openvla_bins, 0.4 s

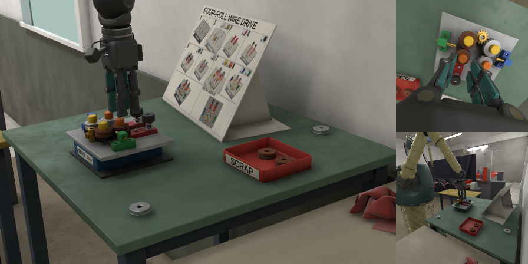R -163 -60 1352, 5 94 34, -52 -27 81, 33. Base. Camera 1379, -5 -94 -34

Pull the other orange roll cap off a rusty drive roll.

129 131 128 128 128 128 74 128 128 128
